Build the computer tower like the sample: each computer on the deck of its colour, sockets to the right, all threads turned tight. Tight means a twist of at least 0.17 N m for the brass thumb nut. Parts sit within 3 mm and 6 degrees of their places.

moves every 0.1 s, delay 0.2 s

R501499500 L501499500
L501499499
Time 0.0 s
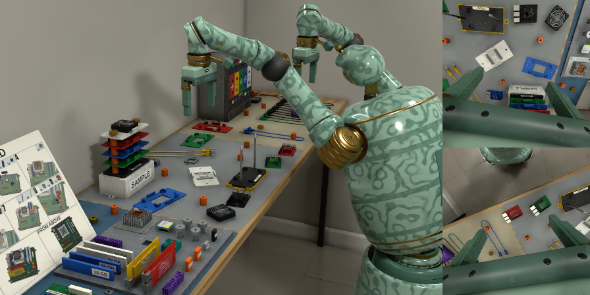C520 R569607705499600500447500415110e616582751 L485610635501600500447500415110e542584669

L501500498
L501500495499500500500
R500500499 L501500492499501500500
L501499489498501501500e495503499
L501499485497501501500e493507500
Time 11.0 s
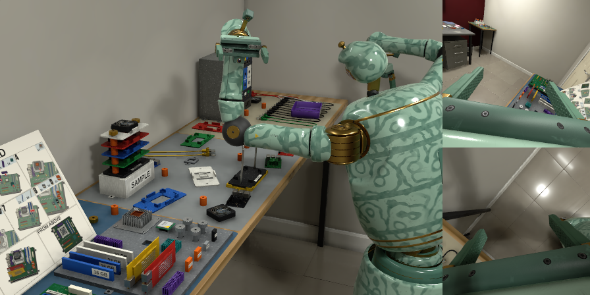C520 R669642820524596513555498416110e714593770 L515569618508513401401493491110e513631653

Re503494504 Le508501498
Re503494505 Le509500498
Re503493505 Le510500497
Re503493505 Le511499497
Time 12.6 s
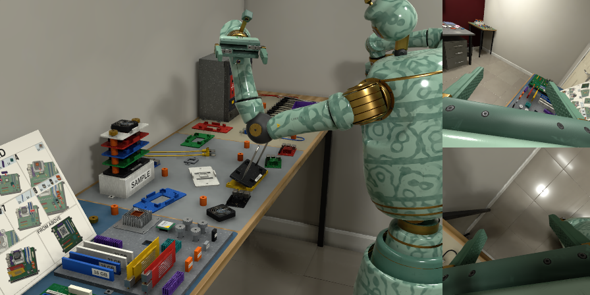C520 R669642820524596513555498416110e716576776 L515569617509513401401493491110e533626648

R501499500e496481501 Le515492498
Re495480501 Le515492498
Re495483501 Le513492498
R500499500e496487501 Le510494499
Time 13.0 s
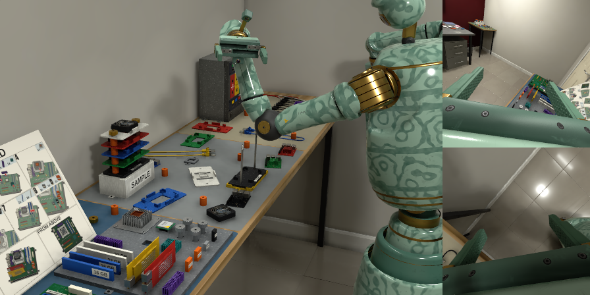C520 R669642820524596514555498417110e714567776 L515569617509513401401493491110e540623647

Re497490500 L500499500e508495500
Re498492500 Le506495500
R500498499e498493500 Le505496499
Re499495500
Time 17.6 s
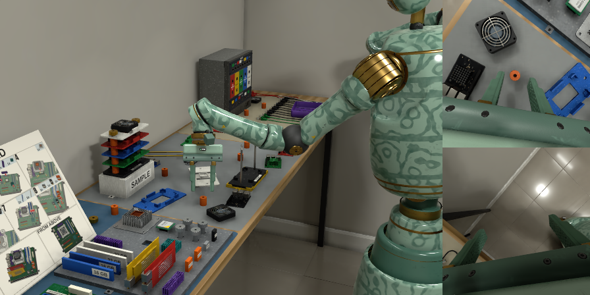C520 R669642820524596513554498416110e711560777 L489664609501592461400500499042e556635642

L500510500
L500509500
L500506499
hold
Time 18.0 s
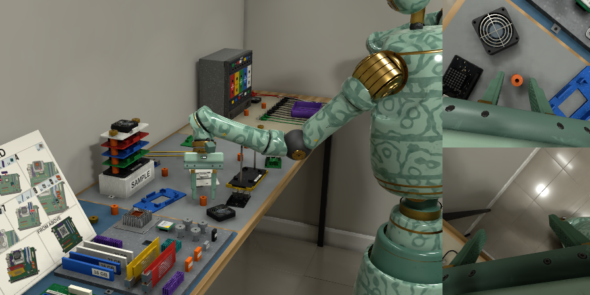C520 R669642820524596513554498416110e711560777 L489669608501592461400500499042e558637640

hold
hold
L501499500500500500472
hold
hold
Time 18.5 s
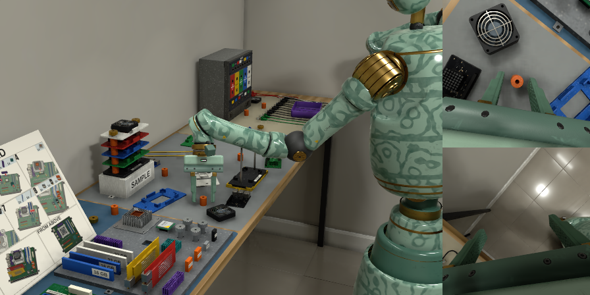C520 R669642820524596513554498416110e711560777 L489670608501592461400500499042e558637639

L500500500
L500492500
L500478499
L500467499
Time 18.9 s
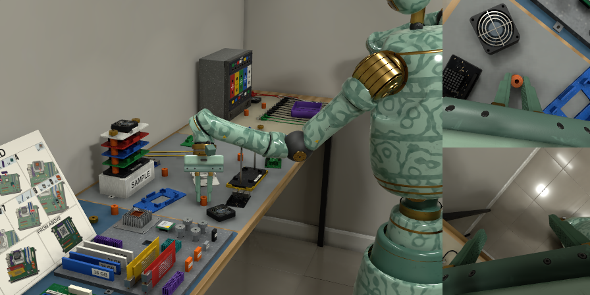C520 R669642820524596513554498416110e711560777 L489669608501592461400500499018e558637640

L500464498500500501500
L500462492499501504500
L501458482498503508500
L501457473497505511500
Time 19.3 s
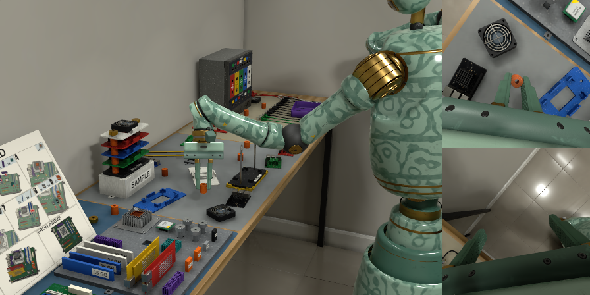C520 R669642820524596513554498416110e711560777 L489656607499592461400498499018e554631646

L501455466496506514500
L501455462496507516500
L501454461496507518500e493503481
L501453461496507518500e490501478
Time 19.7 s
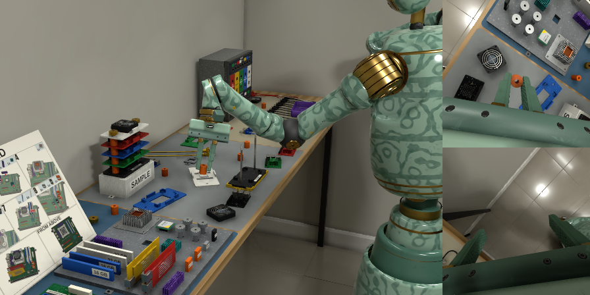C520 R669642820524596513554498416110e711560777 L489637595479588458402481507018e553630645

L500453462496507517500e487497477
L501453462496507517500
L501454463496507517500
L502458467496507516500
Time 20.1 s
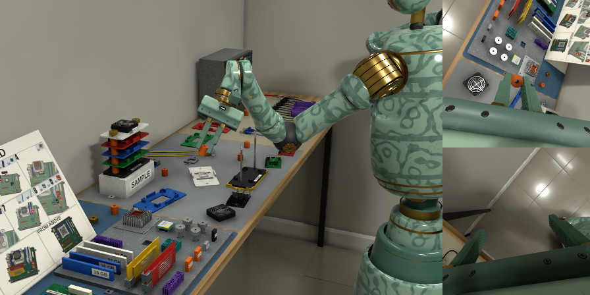C520 R669642820524596513554498416110e711560777 L489617579453577457412457519018e547629635

L502466473497505513500
L501477482498503508500
L500490492
L500498498500500501500
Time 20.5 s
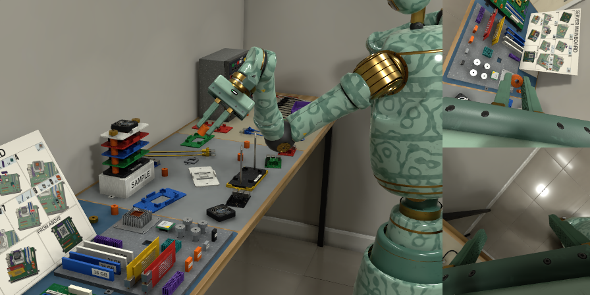C520 R669642820524596513554498416110e711560777 L490600566435563459425441529018e541625627

hold
hold
hold
hold
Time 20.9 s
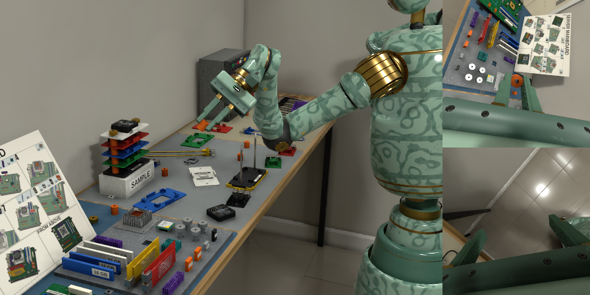C520 R669642820524596513554498416110e711560777 L490599565433562459426440530018e541624626

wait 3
L500497499499501500500
L498491498498501500500e496497493
L496484496497500499500e493493488
L494478495496501498500e490488483
L492472495495502498500e489485479
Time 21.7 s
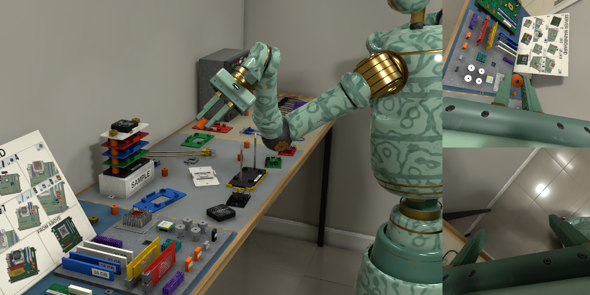C520 R669642820524596513554498416110e711560777 L489596564434562458425442532018e540623624

L491467496494503498500e489484473
L490464498492503498500e490483468
L489461501490504497500e491481463
L489461504489506497500e494479458
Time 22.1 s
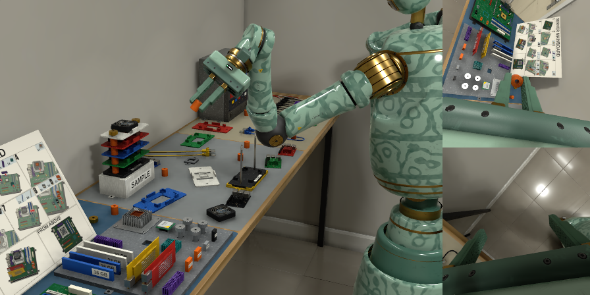C520 R669642820524596513554498416110e711560777 L485582563435560454424448539018e535616613

L489463506488507497500e498479454
L488465509486507497500e502477451
L487467512483508496500e505474452
L487471513483509497500e510471451
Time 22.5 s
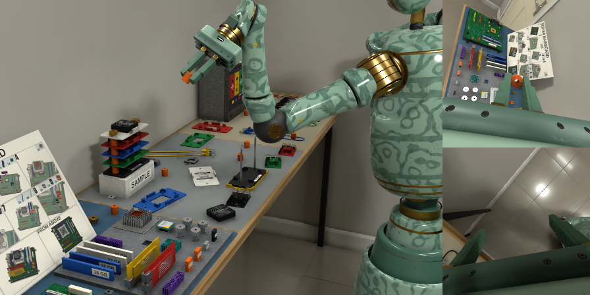C520 R669642820524596513554498416110e712560777 L480567566434555449425461554018e533606594

L489478513484509497500e512470455
L487479516479509497500e511471465
L482481520471511496500e509474475
L477485520464511497500e512477476
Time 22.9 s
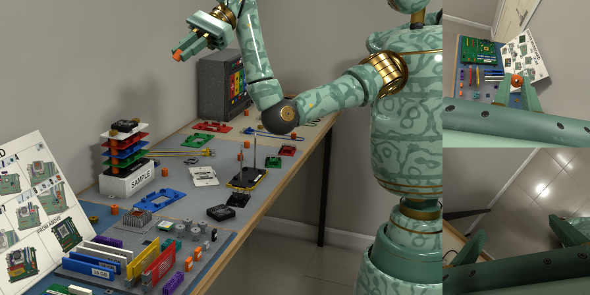C520 R669642820524596513554498416110e711560777 L474556571431544442431483570018e538593575

L475493515459509497500e514483477
L477501505460506498500e516484477
L482506497467502498500e515485480
L489506493478499499500e512484485
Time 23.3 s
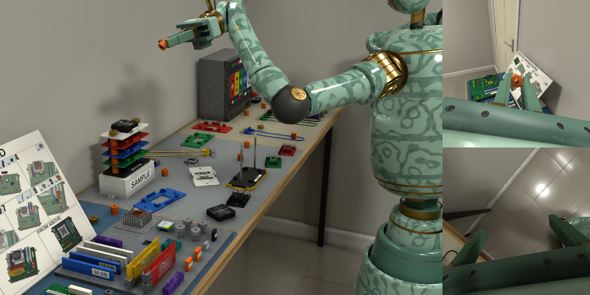C520 R669642820524596513554498416110e711560777 L464553576426512434439529573018e543584566

L495504491485498499500
L497503489488497499500e512466490
L498502483487495499500e512461492
L500501475486493498500e513459495
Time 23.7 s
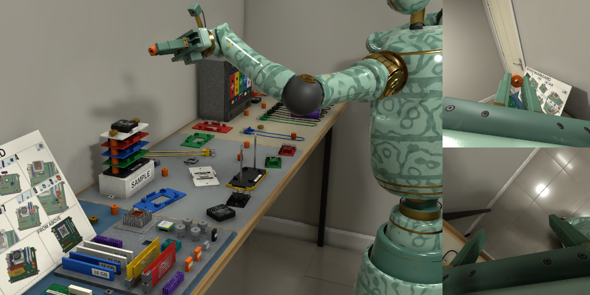C520 R669642820524596513554498416110e711560777 L461554573429495430437548561018e548574560

L503499469486491497500e512463498
L505495467488490497500e511466501
L507492470491491498500e509471503
L507491475494492498500e507476504
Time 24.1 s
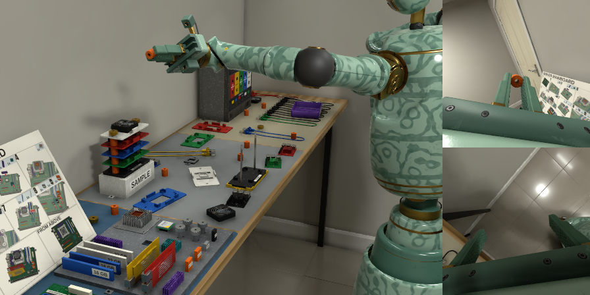C520 R669642820524596513554498416110e712560777 L461554561437482425433561542018e553558559

L507492481495494498500e506482503
L505494487497496499500e504488502
L503497493499498499500e502494501
L501499497
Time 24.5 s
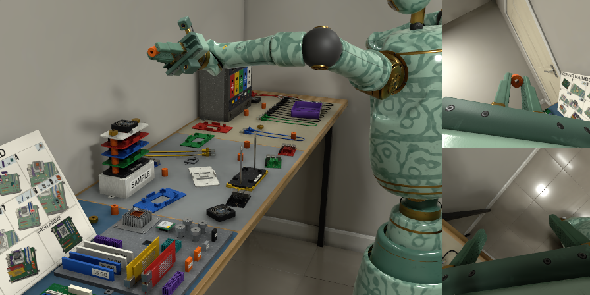C520 R669642820524596513554498416110e711560777 L464551553443477421431565531018e556550560

hold
hold
L500499502499500500500
L494495510495504499500e499505499
L487490520490509496500e498513495
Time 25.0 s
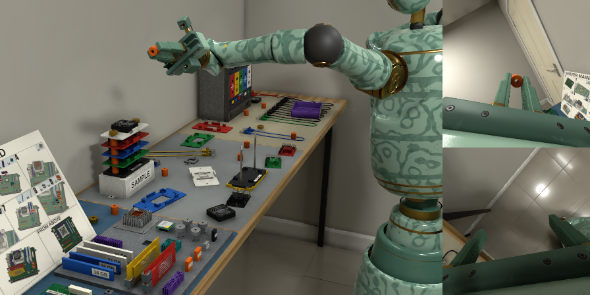C520 R669642820524596513554498416110e711560777 L464551552444477420431566530018e556549560

L481487532486514494500e498519493
L479485541482518494500e497514496
L479486549479519494500e498506499
L480486553478520494500e499499501
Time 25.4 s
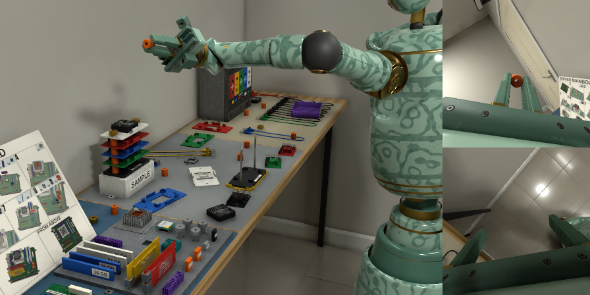C520 R669642820524596513554498416110e711560777 L458547562431470434440575528018e555556558

L484490555478520494500e499497502
L488493555478519494500e500495502
L492497555478518495500e500494503
L495499557478518496500e499493504
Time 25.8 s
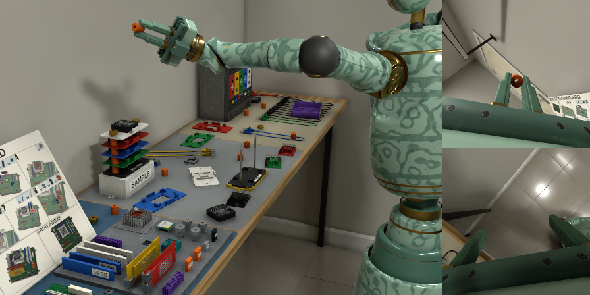C520 R669642820524596513554498416110e711560777 L450542585414461466453587517018e554555559

L498502558477518496500e500492504
L502504559476519497500e500488506
L506508558476519498500e500485508
L509510556477518498500
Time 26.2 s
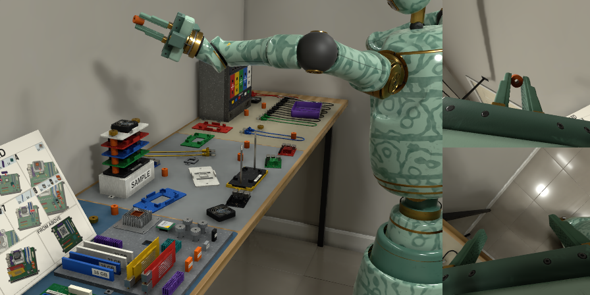C520 R669642820524596514554498416110e711560777 L448542609408461503461592498018e554552561

L513514555476517498500
L516517553475517499500
L518519550476517500500
L520521546476517500500
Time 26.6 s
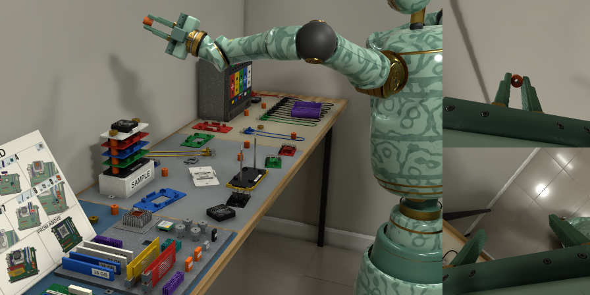C520 R669642820524596513554498416110e711560777 L453547633412470538460588476018e553547564

L522523542476517501500
L524526539476517502500
L526528535476516503500
L527531533474516503500
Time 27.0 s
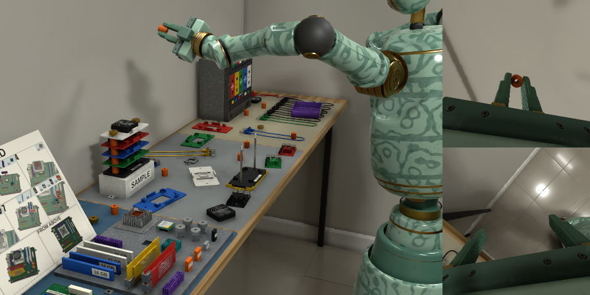C520 R669642820524596513554498416110e711560777 L461556652425487565450576458018e552546566

L527531528475516503500
L528533524475516504500
L526533518476515505500
L525532514476515505500
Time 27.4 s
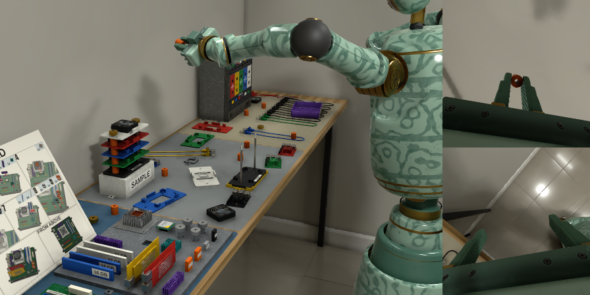C520 R669642820524596513554498416110e711560777 L473569665442511581436555447018e550551565

L524532509476515505500
L523533505476515505500
L523533502475515506500
L521533499475514507500
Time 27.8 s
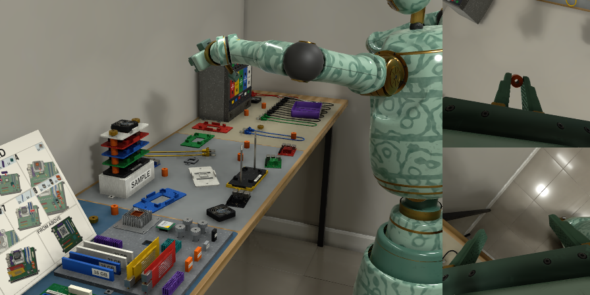C520 R669642820524596513554498416110e711560777 L483584670458537583420530447018e546561565

L519532494475514507500
L517531490475514506500
L515529487475514505500
L514526485476514505500
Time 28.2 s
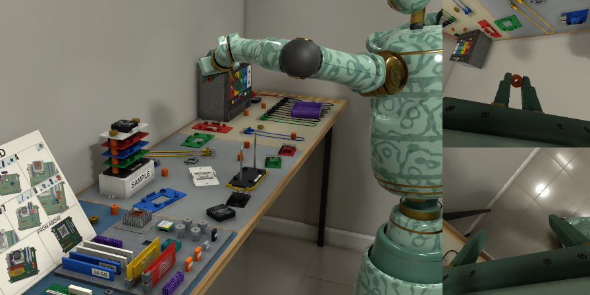C520 R669642820524596513554498416110e711560777 L491598669470562573409503460018e545556568

L513524483476514505500
L511522480476514505500
L510519478475515505500
L510516477476514504500
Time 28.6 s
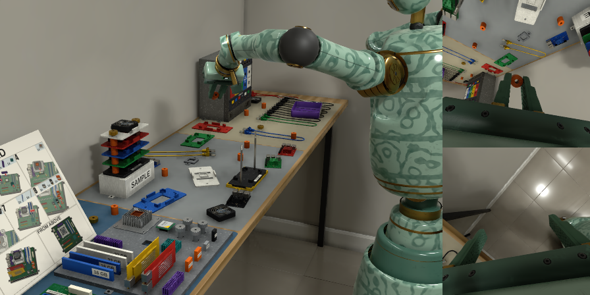C520 R669642820524596513554498416110e711560777 L497609662478583552403485482018e545550572

L509514476476514503500
L507511476477515502500
L506508475477516502500
L505505474477516502500
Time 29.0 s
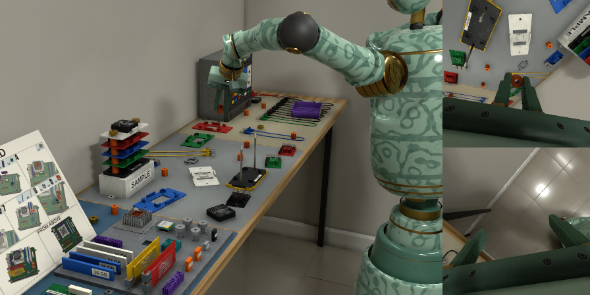C520 R669642820524596513554498416110e711560777 L501616652481595524403478511018e545542578

L503501475476516502500
L502498476476517502500
L500495477477517501500
L498493478478517501500
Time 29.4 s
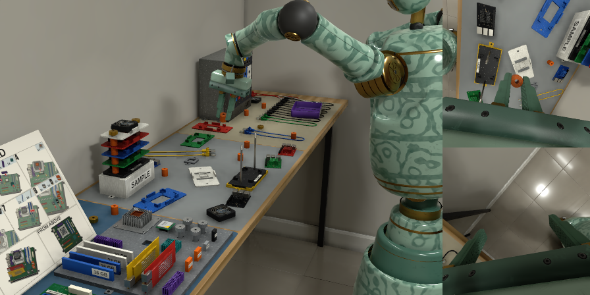C520 R669642820524596514554498416110e711560777 L502618642480598495410484541018e545536586

L496493483482514501500
L497494489488510501500
L498496495494505500500
hold
